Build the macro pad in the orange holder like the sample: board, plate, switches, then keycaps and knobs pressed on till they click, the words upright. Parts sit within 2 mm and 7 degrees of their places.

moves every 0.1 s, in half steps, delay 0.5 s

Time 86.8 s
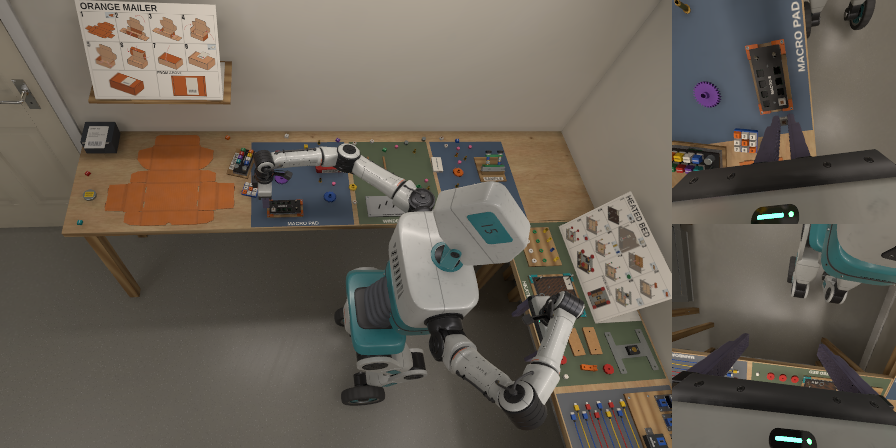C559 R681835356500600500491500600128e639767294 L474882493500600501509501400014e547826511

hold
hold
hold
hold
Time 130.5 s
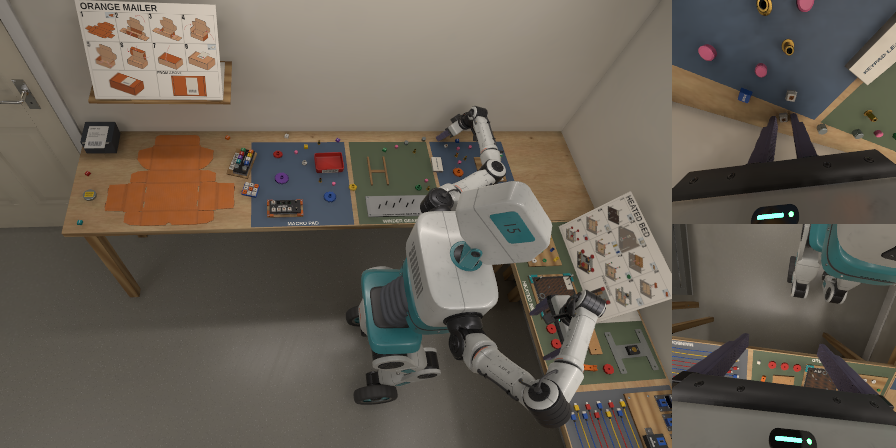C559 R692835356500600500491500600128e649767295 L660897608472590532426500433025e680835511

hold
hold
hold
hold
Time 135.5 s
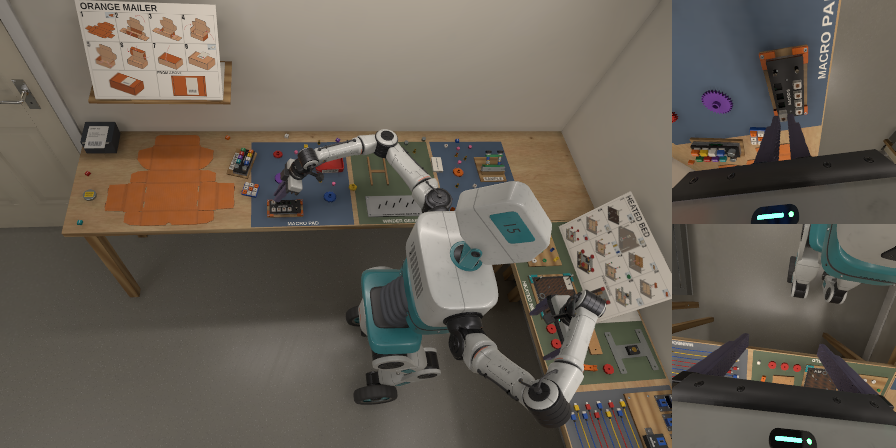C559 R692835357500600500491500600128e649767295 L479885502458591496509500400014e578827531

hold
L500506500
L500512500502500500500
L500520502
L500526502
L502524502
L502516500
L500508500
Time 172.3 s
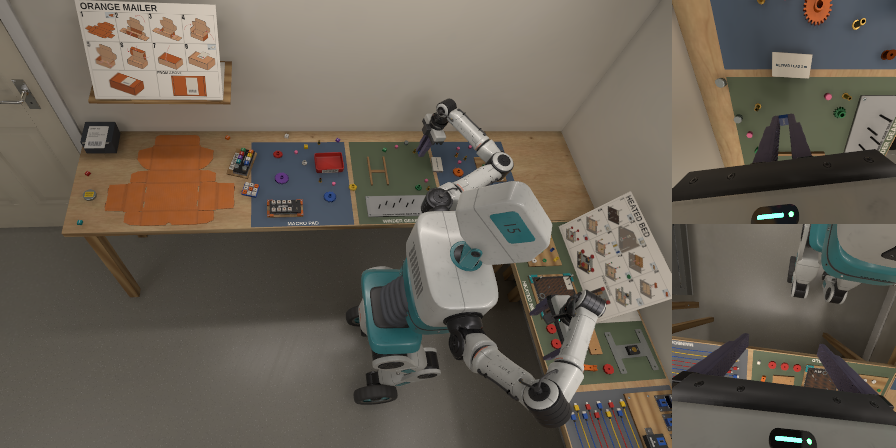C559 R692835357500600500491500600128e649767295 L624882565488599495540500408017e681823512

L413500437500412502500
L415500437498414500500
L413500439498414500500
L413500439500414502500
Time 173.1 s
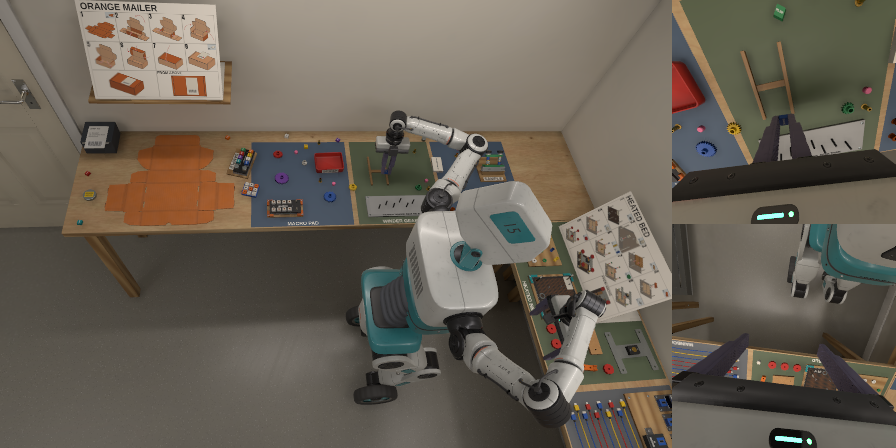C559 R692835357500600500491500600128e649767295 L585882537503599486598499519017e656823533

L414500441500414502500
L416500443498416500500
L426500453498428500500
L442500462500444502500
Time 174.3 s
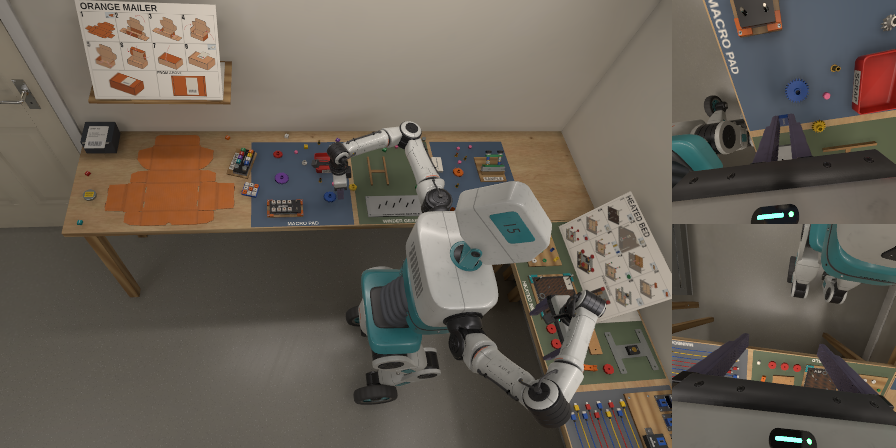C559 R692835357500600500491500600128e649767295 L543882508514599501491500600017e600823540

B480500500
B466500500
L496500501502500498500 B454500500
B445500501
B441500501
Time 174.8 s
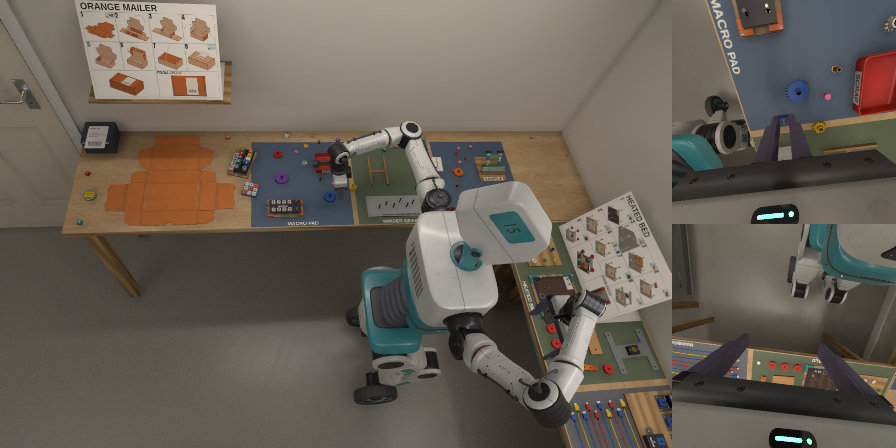C559 R692835357500600500491500600128e648767295 L542882507513599501491500600017e599823540

B442500500
B446500500
B453500500
B464500501
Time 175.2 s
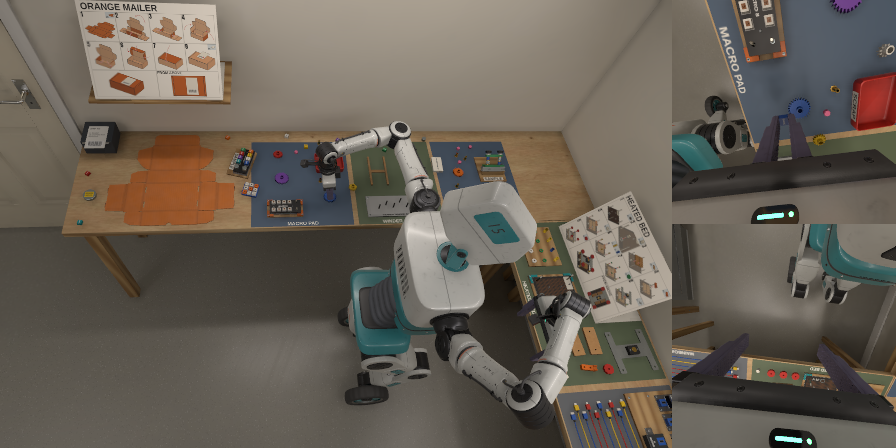C559 R676835355500600500491500600128e629767293 L526882506514599502491500600017e580823538

L502500500 B478500500
B492500500
hold
hold
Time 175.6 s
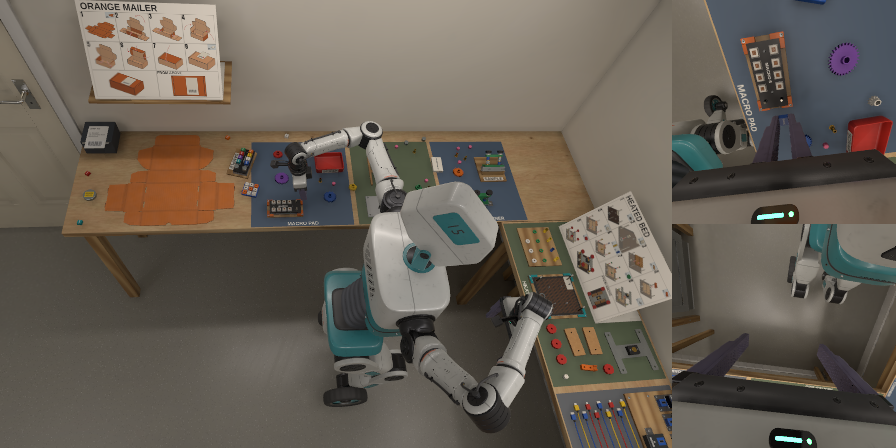C559 R651835353500600500491500600128e605767291 L500882504514599502491500600017e555823536

hold
hold
hold
hold
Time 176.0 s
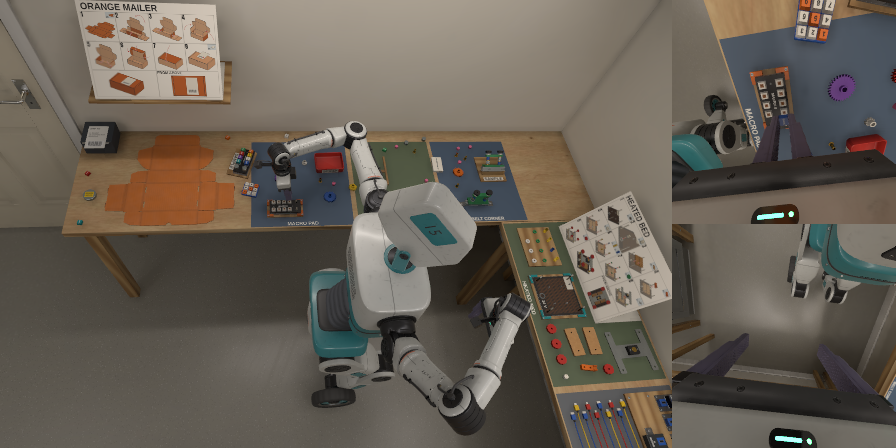C559 R642835352500600500491500600128e599767291 L492882503514599502491500600017e549823536

hold
hold
hold
hold
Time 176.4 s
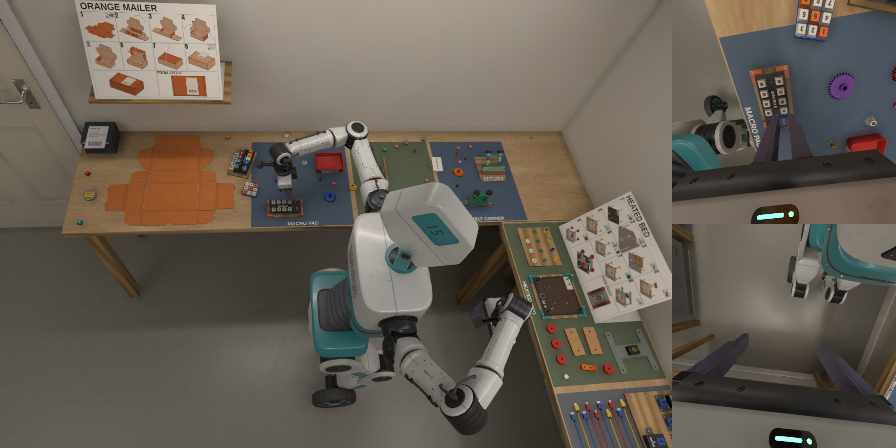C559 R643835352500600500491500600128e600767291 L493882503514599502491500600017e550823536

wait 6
L500504500
L500512500
L500522502
L500530502
L502530502
L502524500
L500516500
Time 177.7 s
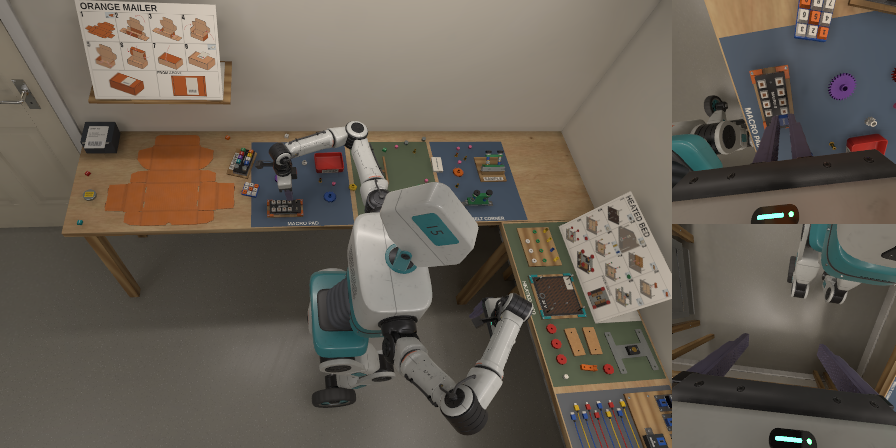C559 R643835352500600500491500600128e599767291 L492883503514599502491500600017e550824536

L500512500
L500508500
L500504500
hold
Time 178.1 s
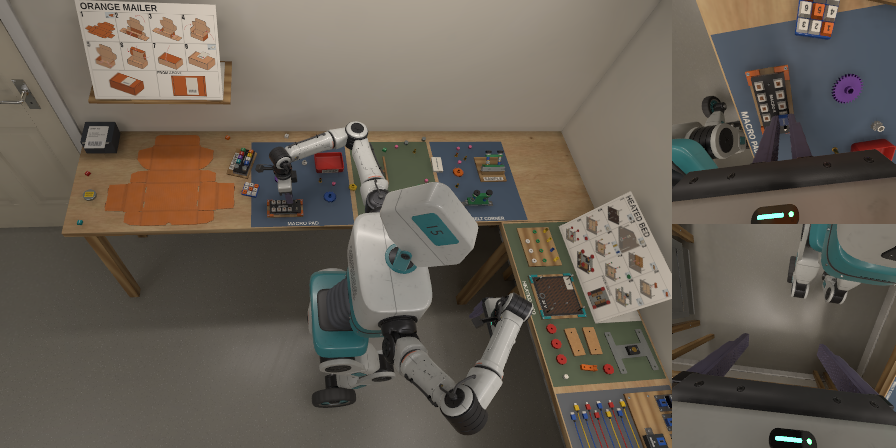C559 R643835352500600500491500600128e599767291 L493889503514599502491500600017e550824536

hold
L500504500500500500510
L500504500500500500506
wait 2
L500494500499500504500
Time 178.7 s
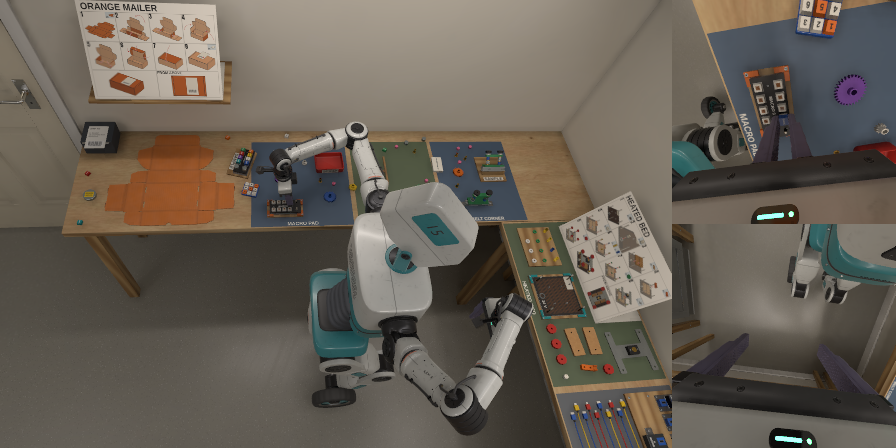C559 R643835352500600500491500600128e599767291 L493890503514599502491500600017e550824536

L498486498498500511500
L496480499497500517500
L498480500497500519500
L498486500499500514500
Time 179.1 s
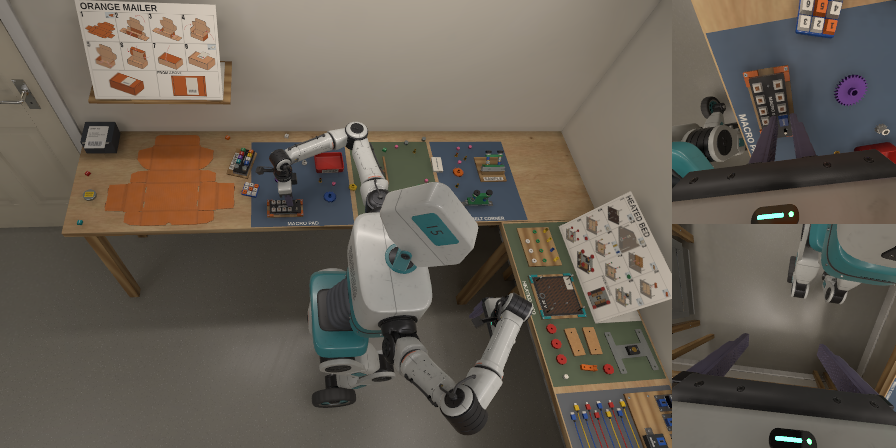C559 R643835352500600500491500600128e599767291 L493891503514599502491500600023e550824536

hold
L498498500
L500500500500500500477
hold
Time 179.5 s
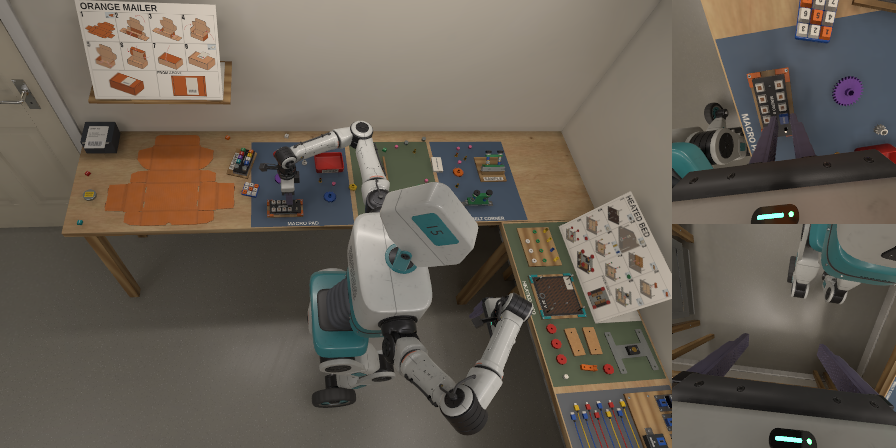C559 R643835352500600500491500600128e599767291 L492887503503600500491500600023e557823537

hold
L500500500
hold
hold
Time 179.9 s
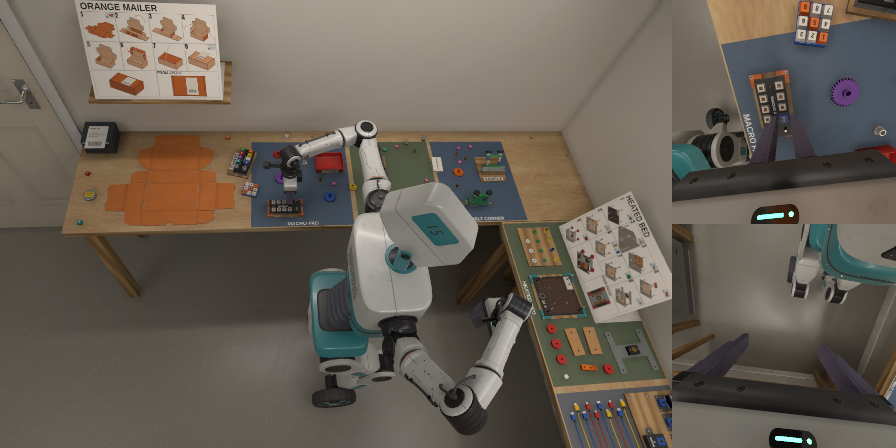C559 R643835352500600500491500600128e599767291 L492886503500600500491500600023e559823537

hold
L500506500
L500514500
L500520500
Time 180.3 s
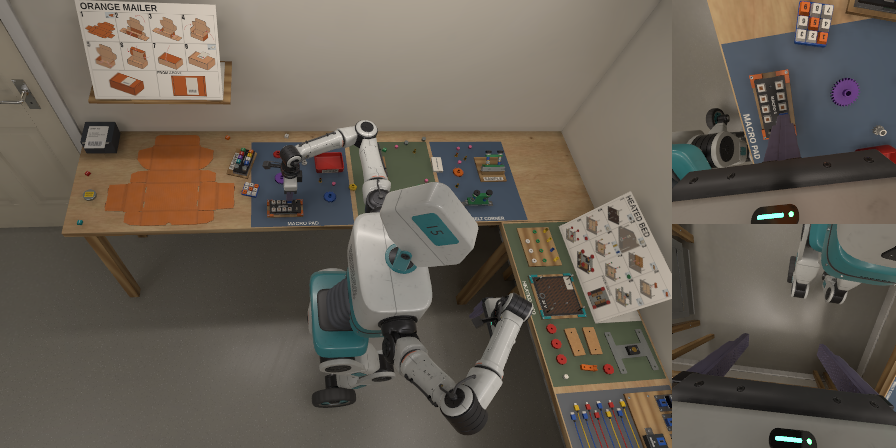C559 R643835352500600500491500600128e599767291 L492886503500600500491500600000e559823537

L500524500
L500528500
L500532502
hold
hold
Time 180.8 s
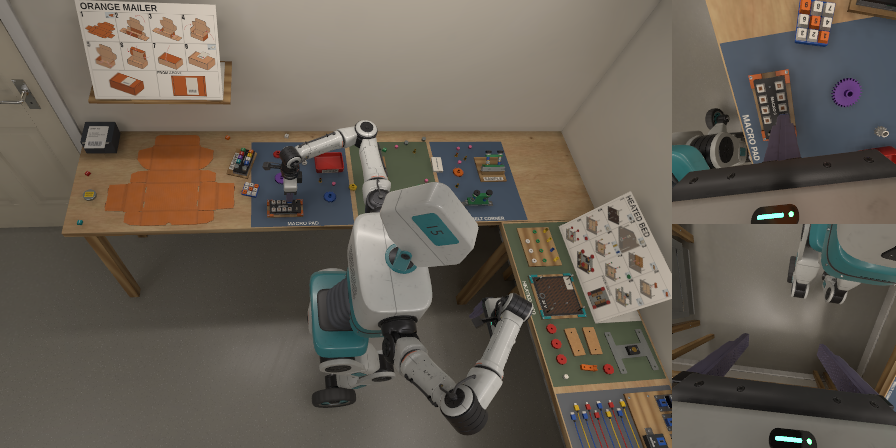C559 R643835352500600500491500600128e599767291 L492888503500600500491500600000e559823537

hold
L500514500
L500498500500500498527
L500484500
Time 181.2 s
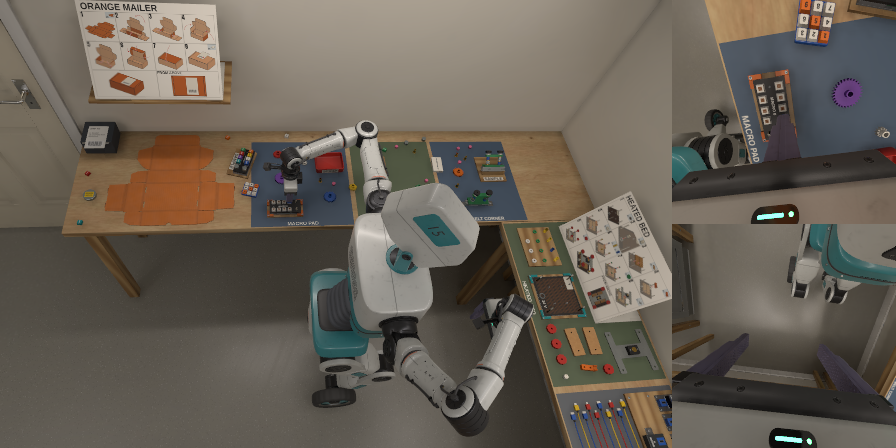C559 R643836352500600500491500600128e599767291 L492889503499600500491500600000e559823537

L500474500
L501470504500506500500
L498474511500516500500
L498486523500536498500
L499496537499554496500
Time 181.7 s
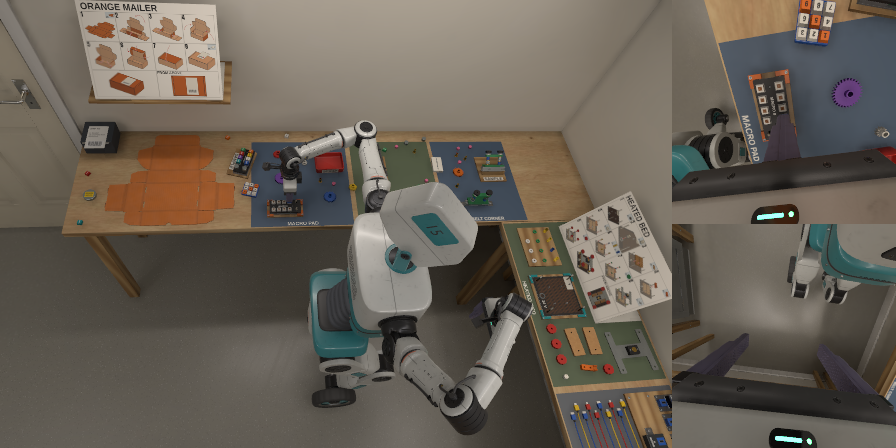C559 R643835352500600500491500600128e599767291 L492887503501600500491500600000e558824537

L497500547499570496500
L496500554499582496500
L496500556499586496500
L496500556497586496500
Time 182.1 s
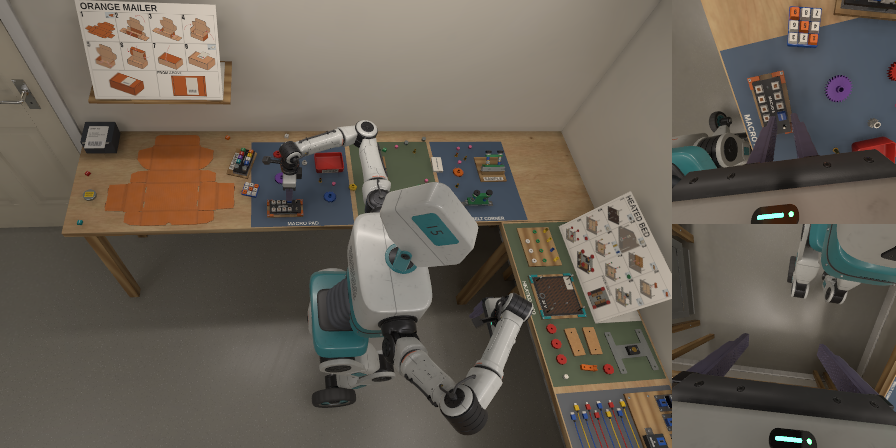C559 R643835352500600500491500600128e599767291 L492882506501600500505500600027e559823537

L494500556497588496500
L494500556497588496500
L494500554496586499500
L492500554496586501500
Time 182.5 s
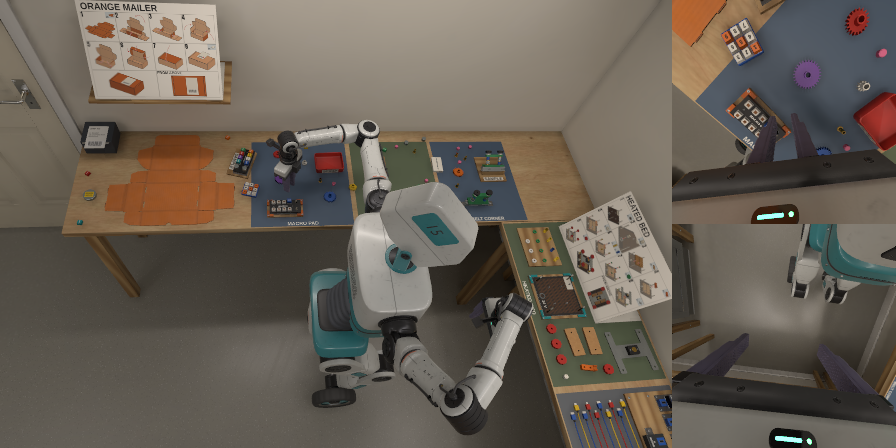C559 R643835352500600500491500600128e599767291 L491882517504600497560500580027e561823538

L492500556496586501500
L492500556496586501500
L492500556496588501500
L493500558496588501500
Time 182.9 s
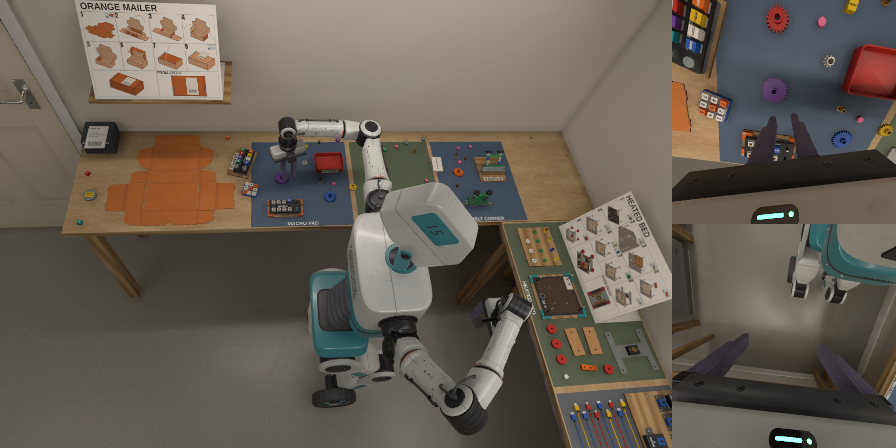C559 R643835352500600500491500600128e599767291 L490882529502600492597500525027e563823538

L491500559498586502500
L491500559498586502500
L491500559499586504500
L491500561499588504500
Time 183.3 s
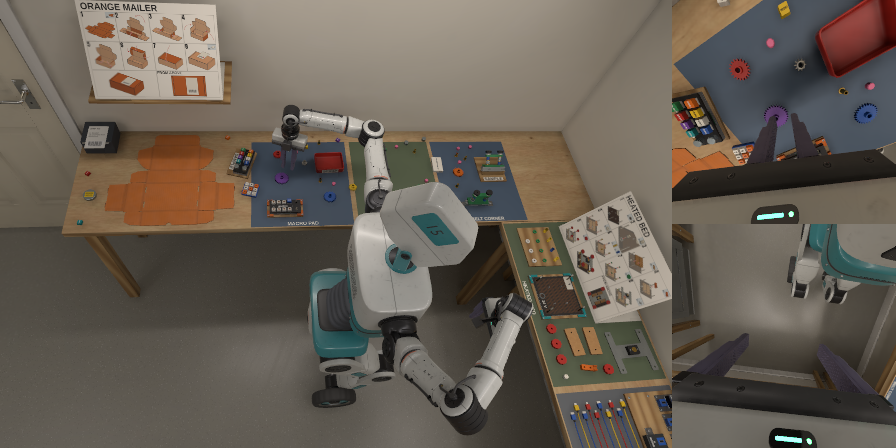C559 R643835352500600500491500600128e599767291 L488882542495599489591500459027e565823538

L493498562499588504500
L493498560501586506500
L493500562501586506500
L493500562501588504500
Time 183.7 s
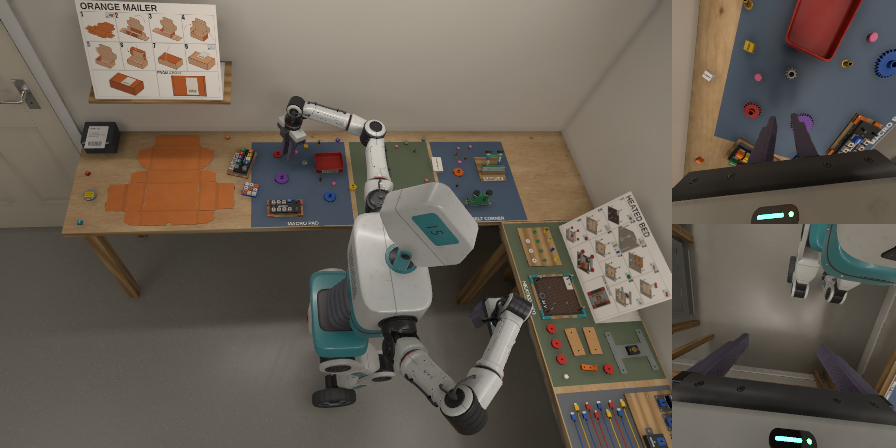C559 R643835352500600500491500600128e599767291 L486882555486599493547500412027e567822538

L493500562503588504500
L495500562505588505500
L498498564505588505500
L499498561505586503500
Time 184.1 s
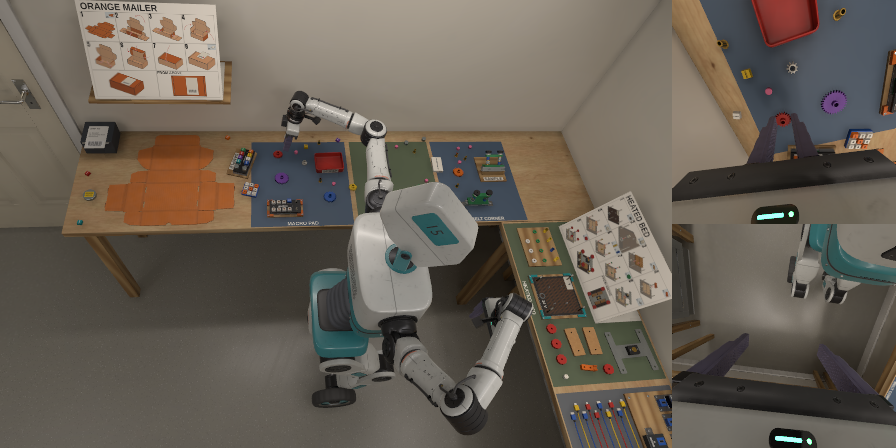C559 R643835352500600500491500600128e599767291 L485882569481598503482500402027e567822538

L499500557504580501500
L499500551504572501500
L501504536504554501500
L501510524504536501500
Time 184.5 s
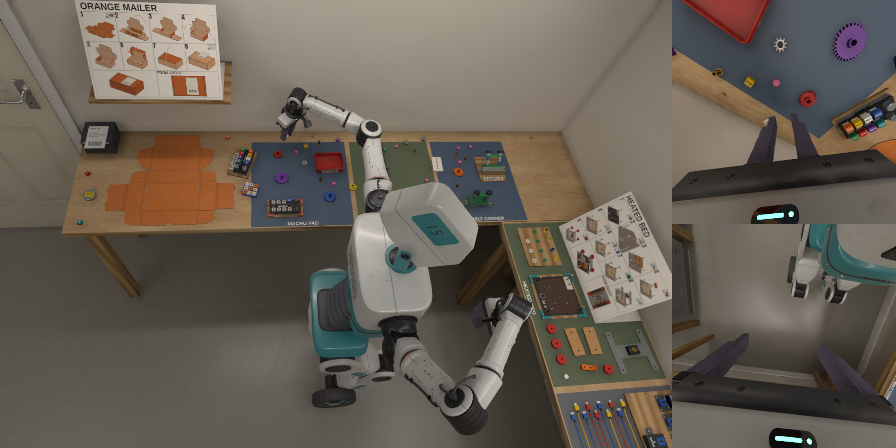C559 R643835352500600500491500600128e599767291 L484881583485597517424500435027e561823538

L501518514502518502500
L499522504
L500514500
L500504500502500500500
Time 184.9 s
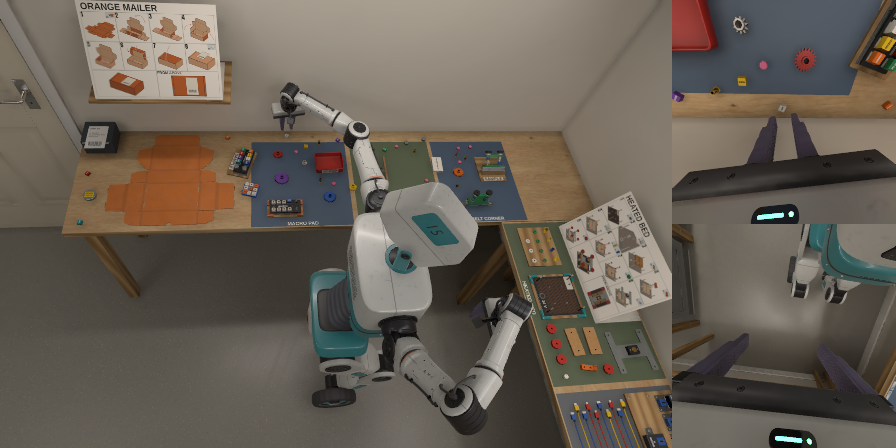C559 R643835352500600500491500600128e599767291 L484882593496597524402500482027e549824535

hold
hold
hold
hold
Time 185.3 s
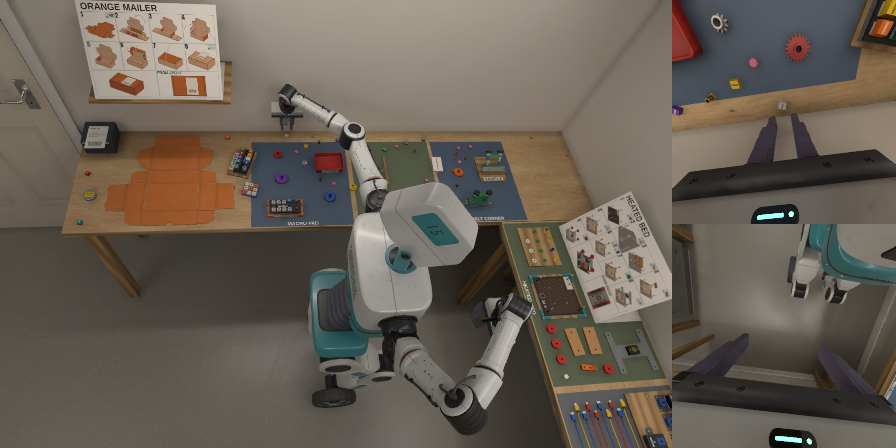C559 R643835352500600500491500600128e599767291 L484885595497597526400499490027e547824535

hold
L500508500500502500505
L502520500500504498500
L502534498500506498500
L502542498502506500500
L500540500502504502500
L500534502
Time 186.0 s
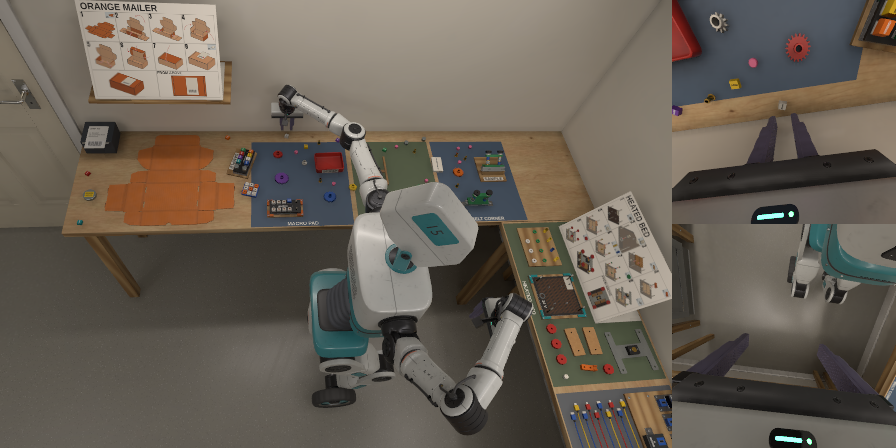C559 R643835352500600500491500600128e599767291 L484886595497596526400500491027e547825535

L500524500
L500514498
L500506498
hold
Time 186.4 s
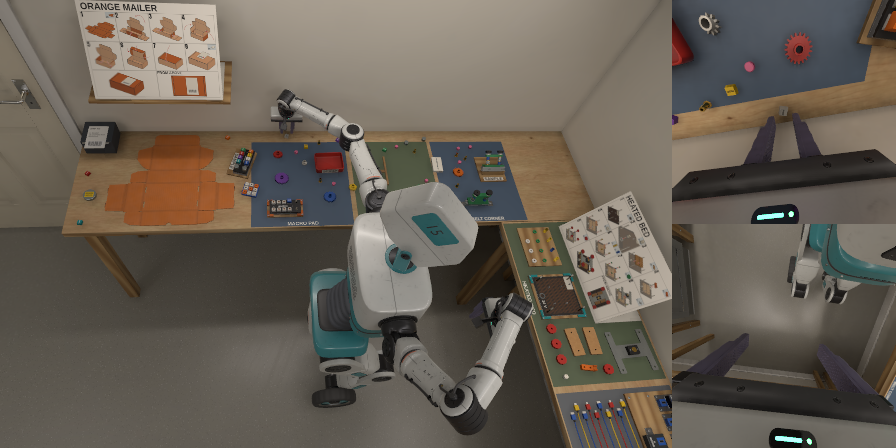C559 R643835352500600500491500600128e599767291 L484893595499596527400501495032e547826535

hold
L500504500498500498468
hold
L500504500500500500500
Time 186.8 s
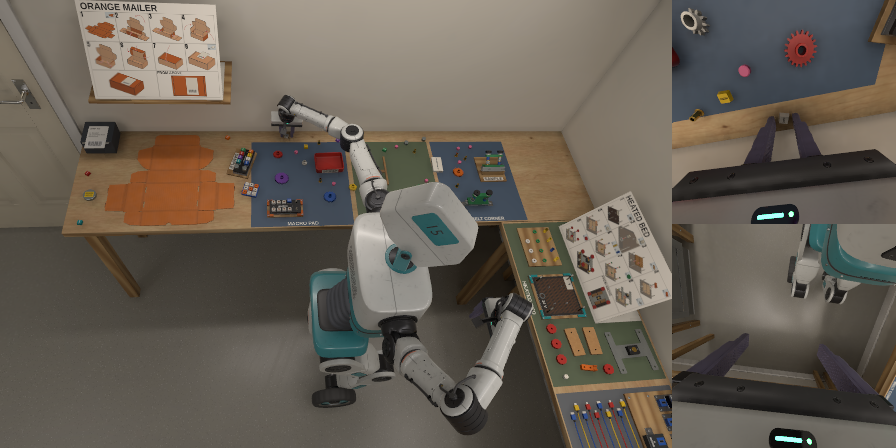C559 R643835352500600500491500600128e599767291 L484898595499596528400500495032e547827535

hold
L502504500
hold
L500498500
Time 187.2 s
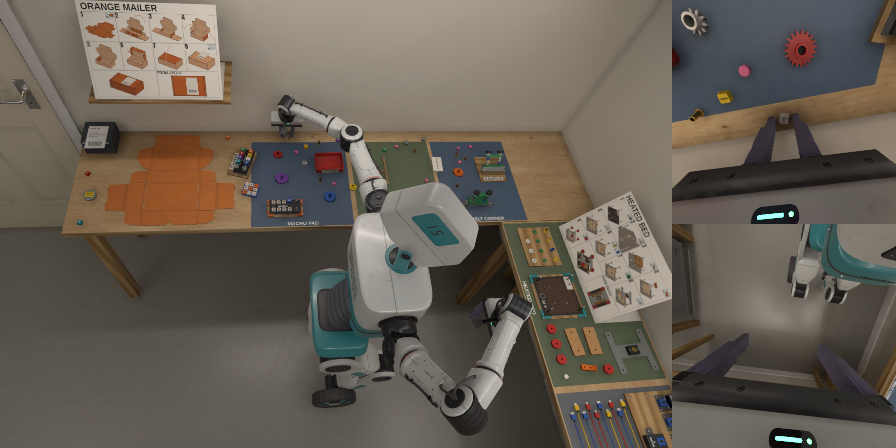C559 R643835352500600500491500600128e599767291 L484898595499596527400500495032e547827535

L500488500
L501474496
L502466489
L503470475
L505486448
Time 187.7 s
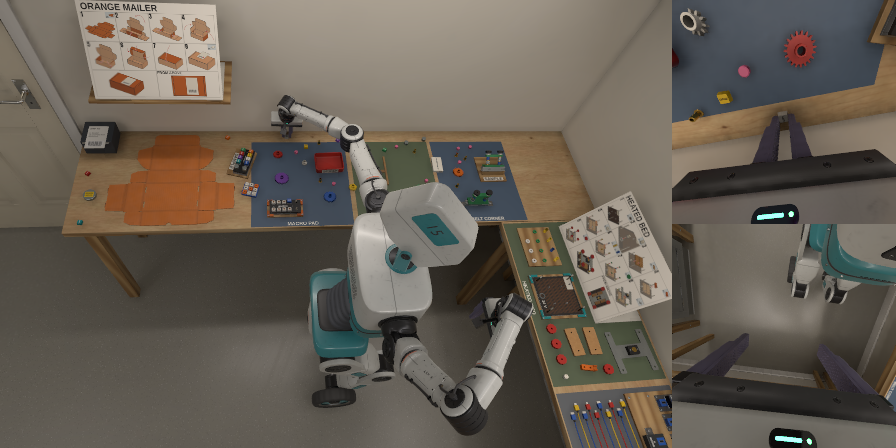C559 R643835352500600500491500600128e599767291 L484898595499596527400500496017e547827535

L508498423
L510502404
L512502402
L516506410
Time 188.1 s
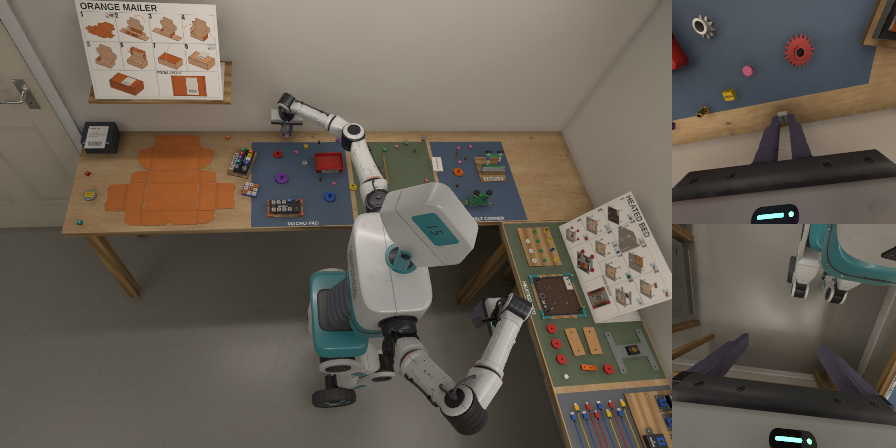C559 R643835352500600500491500600128e599767291 L484892593499596527400500495017e550825536

L518514432
L519520458
L514524479
L509524494
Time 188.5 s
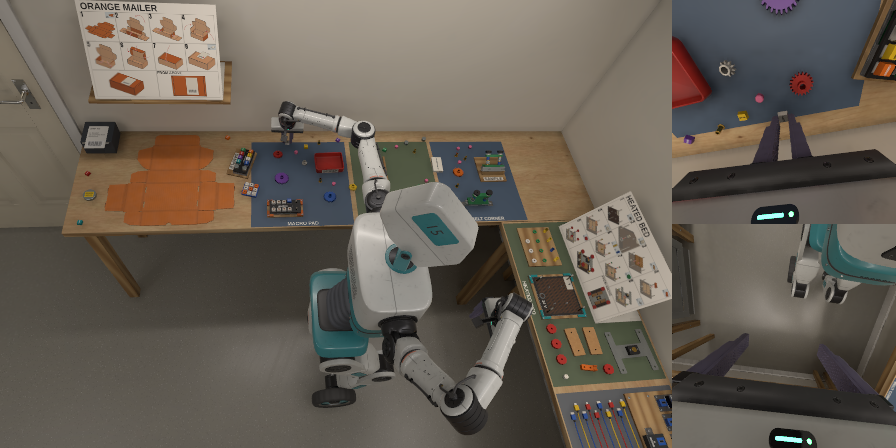C559 R643835352500600500491500600128e599767291 L486891576498596528400500495017e561823538

L502518500
L500512500
hold
L500502500
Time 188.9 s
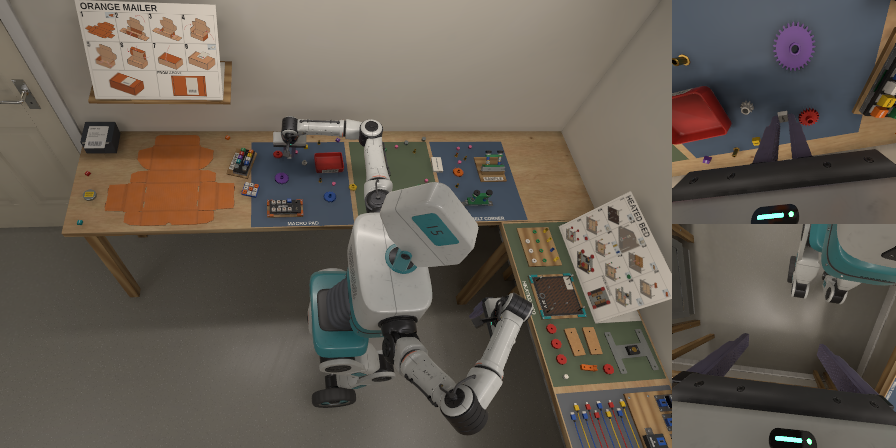C559 R643835352500600500491500600128e599767291 L490894563499596528400500495017e565822538

hold
hold
L498502500500500500510
hold
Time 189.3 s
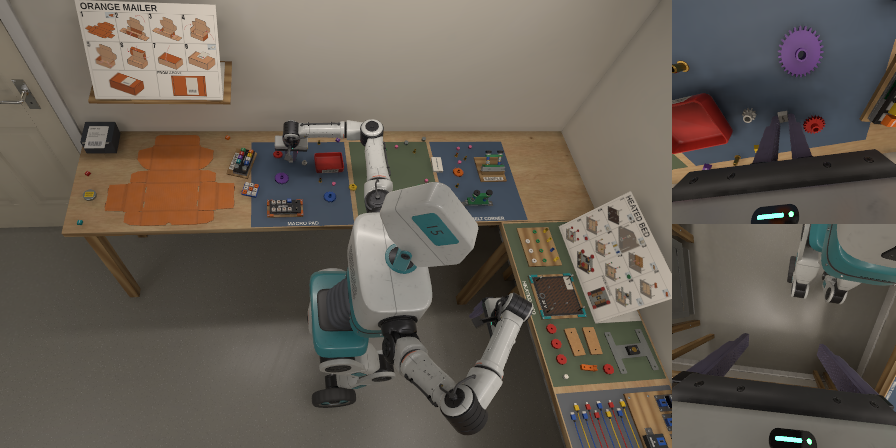C559 R643835352500600500491500600128e599767291 L490898562499596527400500496017e565822538

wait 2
L500496500
L500484500
L500464500498500500500
L500444500494500499500
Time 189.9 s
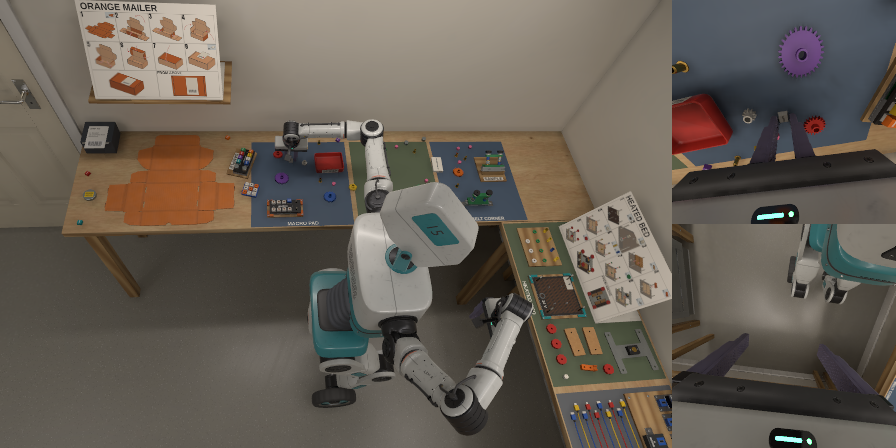C559 R643835352500600500491500600128e599767291 L490898562499596527400500496026e565822538

L501448504483500497500
L499472506467500498500
L499492506463500499500
L499498504473500499500
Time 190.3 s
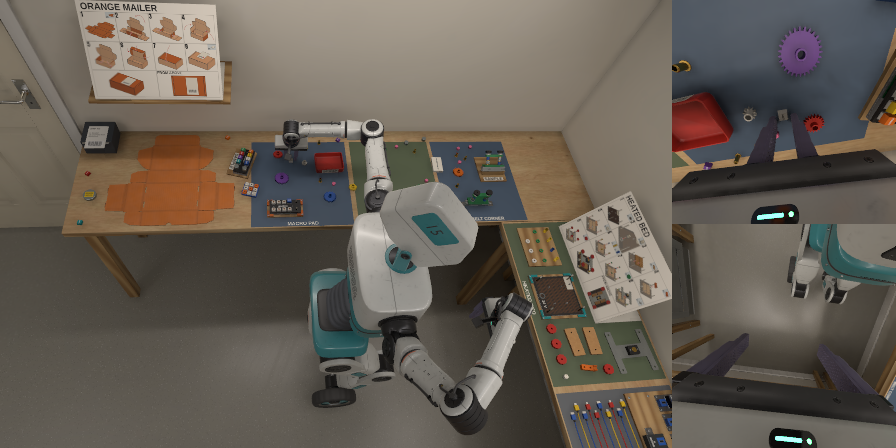C559 R643835352500600500491500600128e599767291 L490894562499596527400500495027e566822538

L498500500486500499500
hold
hold
hold
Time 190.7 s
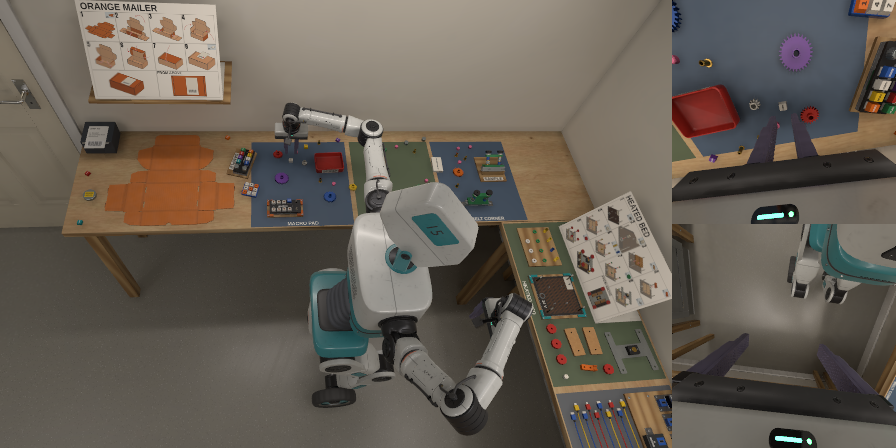C559 R643835352500600500491500600128e599767291 L490886564500600506400500495027e562822538

hold
hold
hold
hold
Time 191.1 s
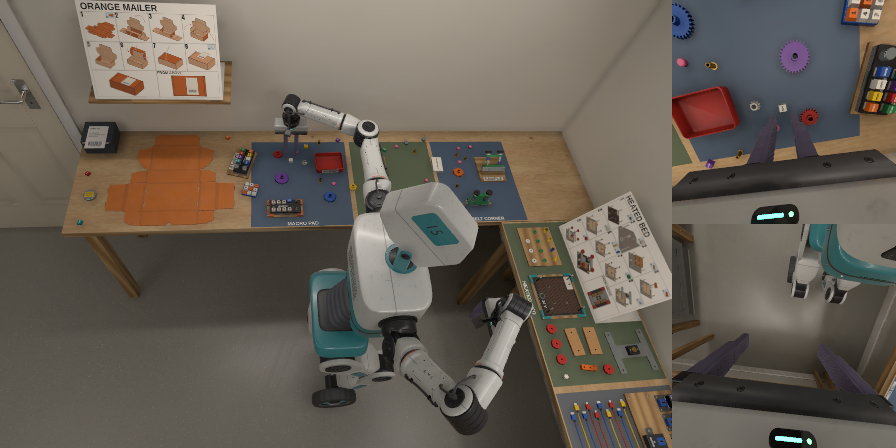C559 R643835352500600500491500600128e599767291 L490886563500600500400500495027e560823538

L502508498
L503518493
L502532487500498500500
L501540486
L502542489
L501536496
L500524498
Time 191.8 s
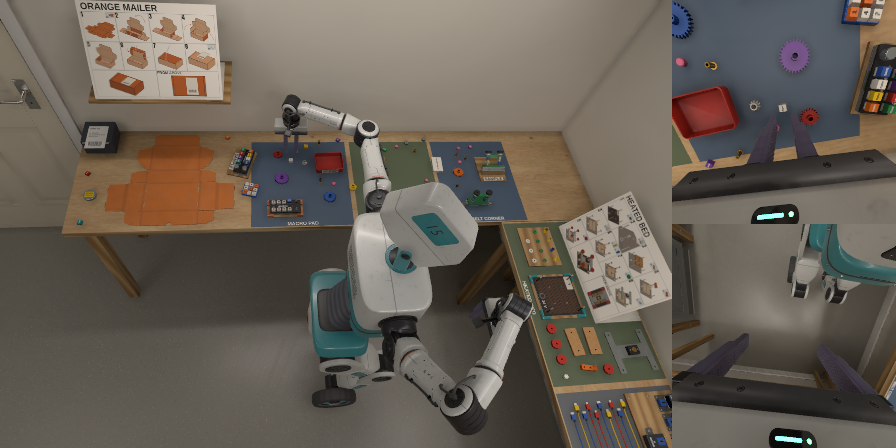C559 R643835352500600500491500600128e599767291 L490888563500600500400500495027e561823538

L500514498
hold
L500504500
hold
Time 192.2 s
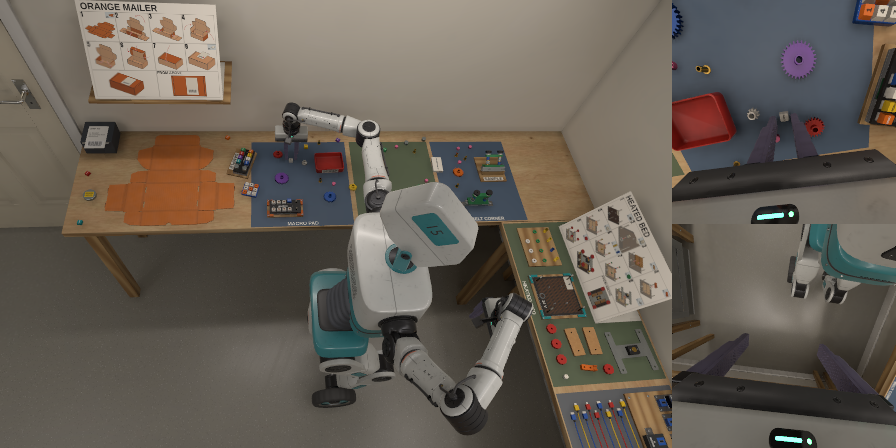C559 R643835352500600500491500600128e599767291 L491896561501600500400501494027e562823538

hold
L500504500500500500474
hold
hold
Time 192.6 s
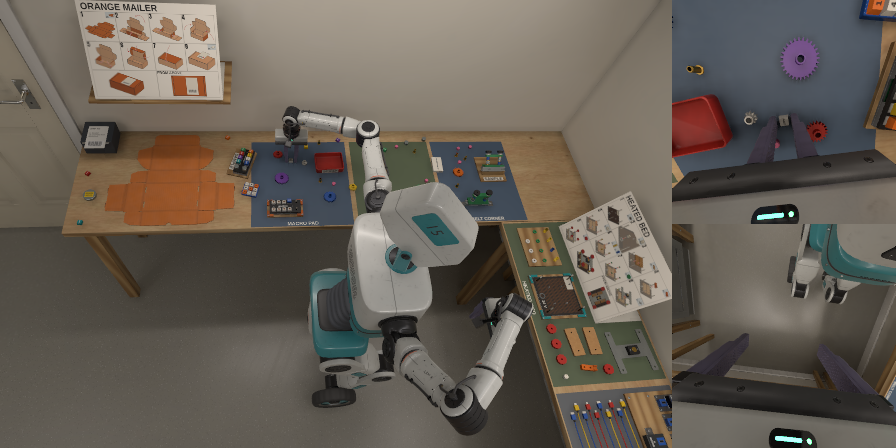C559 R643835352500600500491500600128e599767291 L491898561500600500400500495027e562823538

hold
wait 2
L500498500
L500486500
L500462500500498500500
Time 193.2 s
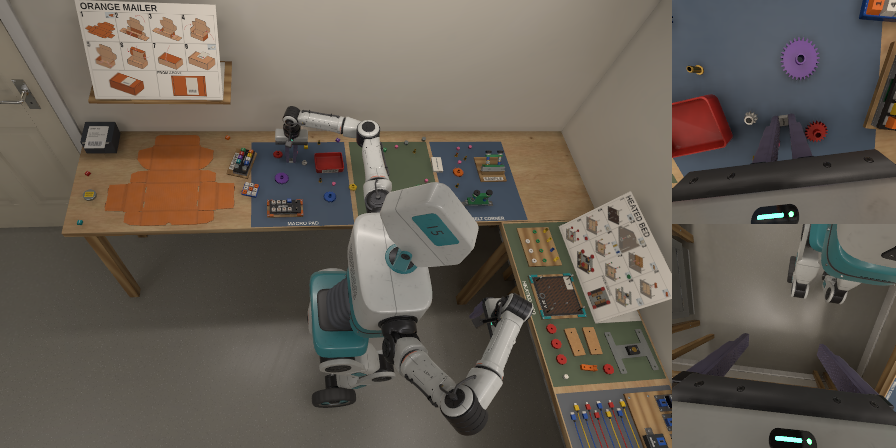C559 R643835352500600500491500600128e599767291 L491898561500600500400500495017e562823538

L500434498
L498430488500490500500
L496444470500476500500
L496466446500456498500
L495486418500436498500
L493498398500420500500
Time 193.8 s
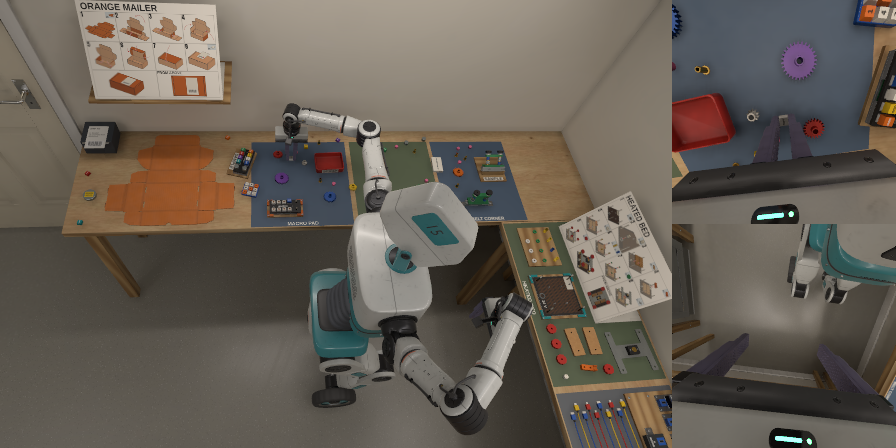C559 R643835352500600500491500600128e599767291 L491890560500600500400500494017e562823538

L493502389498412500500
L493502387498410498500
L491502386498410498500
L491500388498412498500
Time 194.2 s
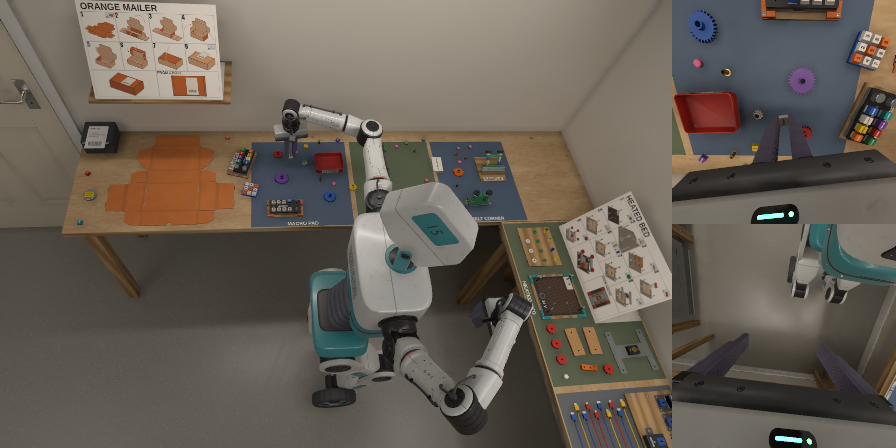C559 R643835352500600500491500600128e599767291 L490882549500600501408500462017e564822538

L492500394498416498500
L494502414498430500500
L497506440498452500500
L497514464498472500500
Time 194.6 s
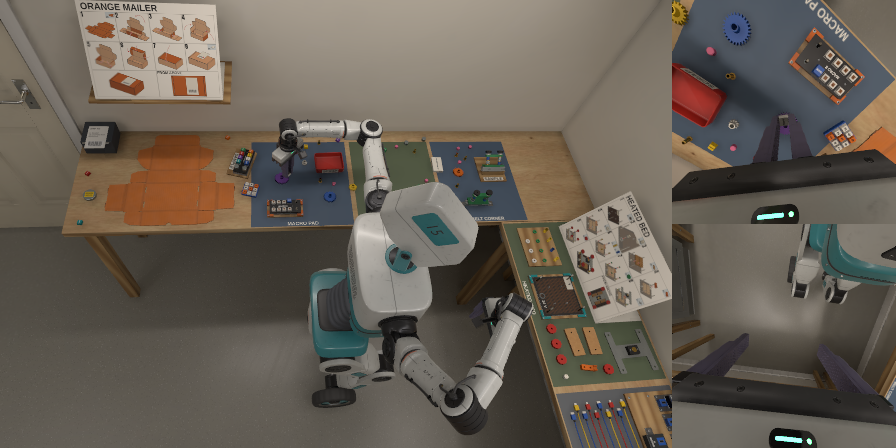C559 R643835352500600500491500600128e599767291 L488882524500600501453501412017e561822538

L499522484500488500500
L499520496
L500512500
hold
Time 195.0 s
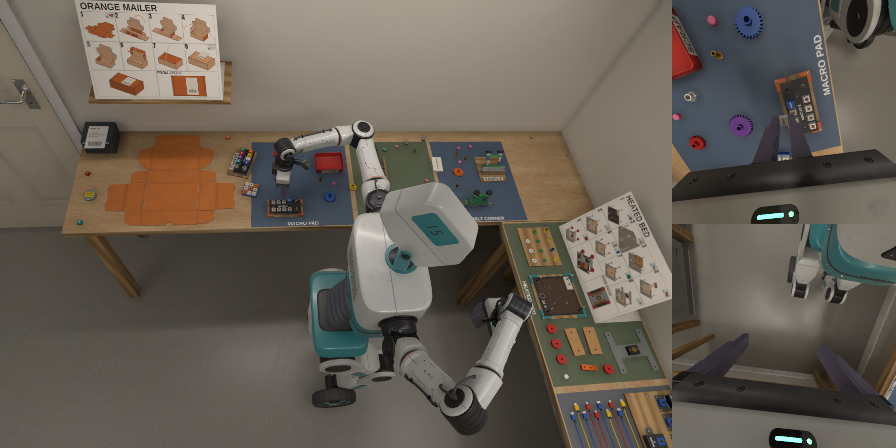C559 R643835352500600500491500600128e599767291 L487883505500600500503500400017e554824537

hold
hold
hold
hold
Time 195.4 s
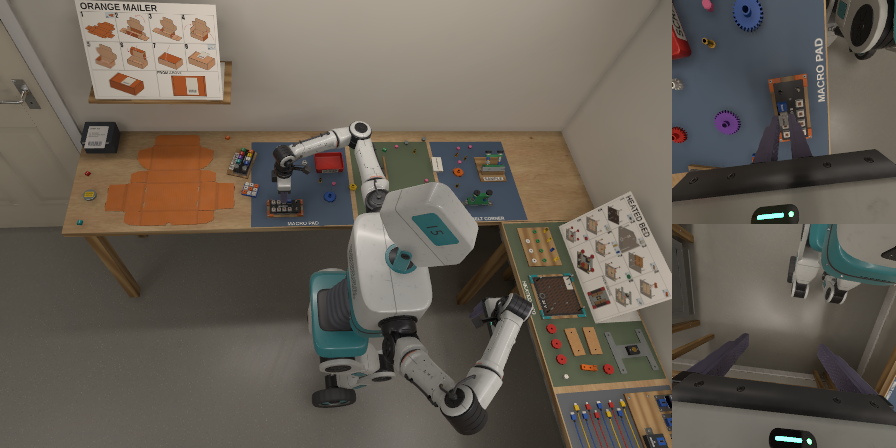C559 R643835352500600500491500600128e599767291 L486886503500600500509500400017e553824536

hold
L500504500
L500510500
L500514500500498500500
L498516498
L498514500
L500512500
L500508500
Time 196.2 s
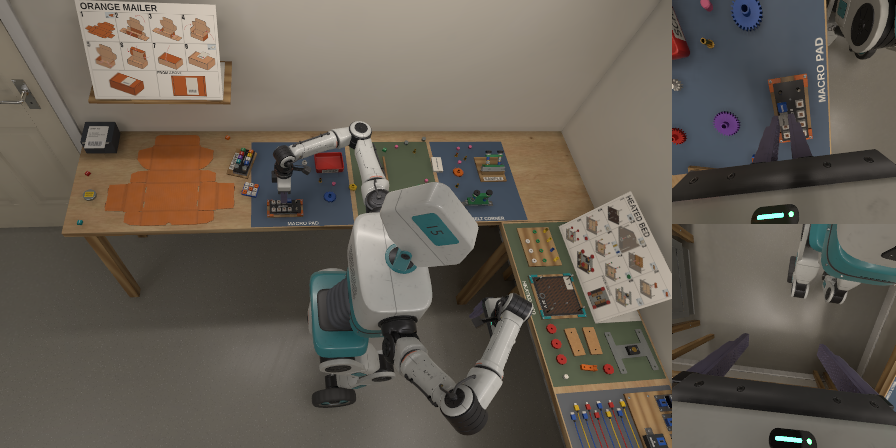C559 R643835352500600500491500600128e599767291 L486888503500600500509500400017e553824536

L500504500
hold
hold
L500502500500500498510
